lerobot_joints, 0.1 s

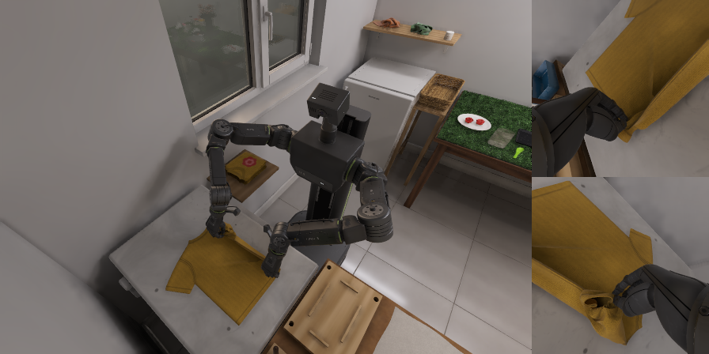R joints 116 35 -121 93 -85 64 -123, 560 -158 918, -32 1 -95, 95 -4 -32, 0, tips 14 41 101, 20 50 105, 3 46 103, -10 43 102, -24 45 92. L joints 113 27 -121 96 92 -61 65, 540 88 890, -32 1 -95, -95 4 32, 0, tips 13 -41 100, 17 -49 105, 2 -47 104, -10 -43 102, -23 -45 92. Torso joints 625. Base. Camera 876 364 1843, -52 -45 -72, -63 77 -3
{"right_j1.pos": 115.8, "right_j2.pos": 35.0, "right_j3.pos": -121.2, "right_j4.pos": 92.9, "right_j5.pos": -85.0, "right_j6.pos": 63.6, "right_j7.pos": -122.6, "right_grip.pos": 0, "right_thumb_x.pos": 14.2, "right_thumb_y.pos": 41.3, "right_thumb_z.pos": 101.2, "right_index_x.pos": 20.1, "right_index_y.pos": 50.3, "right_index_z.pos": 105.4, "right_middle_x.pos": 3.0, "right_middle_y.pos": 46.2, "right_middle_z.pos": 103.5, "right_ring_x.pos": -10.4, "right_ring_y.pos": 43.4, "right_ring_z.pos": 102.0, "right_little_x.pos": -23.7, "right_little_y.pos": 45.3, "right_little_z.pos": 91.7, "left_j1.pos": 113.0, "left_j2.pos": 26.8, "left_j3.pos": -120.6, "left_j4.pos": 95.6, "left_j5.pos": 92.0, "left_j6.pos": -60.5, "left_j7.pos": 64.9, "left_grip.pos": 0, "left_thumb_x.pos": 12.6, "left_thumb_y.pos": -41.3, "left_thumb_z.pos": 100.4, "left_index_x.pos": 16.9, "left_index_y.pos": -48.8, "left_index_z.pos": 105.2, "left_middle_x.pos": 2.4, "left_middle_y.pos": -47.5, "left_middle_z.pos": 104.1, "left_ring_x.pos": -10.3, "left_ring_y.pos": -43.1, "left_ring_z.pos": 102.1, "left_little_x.pos": -23.1, "left_little_y.pos": -45.3, "left_little_z.pos": 91.5, "t1.pos": 624.7, "forward.pos": 0.0, "left.pos": 0.0, "turn_left.pos": 0.0}

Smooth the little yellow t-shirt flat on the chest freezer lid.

{"right_j1.pos": 112.4, "right_j2.pos": 32.0, "right_j3.pos": -120.4, "right_j4.pos": 85.2, "right_j5.pos": -81.7, "right_j6.pos": 64.4, "right_j7.pos": -128.3, "right_grip.pos": 0, "right_thumb_x.pos": 16.2, "right_thumb_y.pos": 60.3, "right_thumb_z.pos": 90.1, "right_index_x.pos": 16.9, "right_index_y.pos": 33.3, "right_index_z.pos": 98.1, "right_middle_x.pos": 3.5, "right_middle_y.pos": 41.5, "right_middle_z.pos": 101.4, "right_ring_x.pos": -10.4, "right_ring_y.pos": 43.4, "right_ring_z.pos": 102.0, "right_little_x.pos": -23.6, "right_little_y.pos": 45.2, "right_little_z.pos": 91.7, "left_j1.pos": 111.5, "left_j2.pos": 25.5, "left_j3.pos": -120.1, "left_j4.pos": 90.8, "left_j5.pos": 96.3, "left_j6.pos": -61.8, "left_j7.pos": 60.0, "left_grip.pos": 0, "left_thumb_x.pos": 16.2, "left_thumb_y.pos": -58.7, "left_thumb_z.pos": 90.1, "left_index_x.pos": 16.5, "left_index_y.pos": -32.4, "left_index_z.pos": 98.1, "left_middle_x.pos": 3.4, "left_middle_y.pos": -40.9, "left_middle_z.pos": 101.0, "left_ring_x.pos": -10.3, "left_ring_y.pos": -43.1, "left_ring_z.pos": 102.1, "left_little_x.pos": -23.0, "left_little_y.pos": -45.3, "left_little_z.pos": 91.5, "t1.pos": 624.5, "forward.pos": 0.0, "left.pos": 0.0, "turn_left.pos": 0.0}
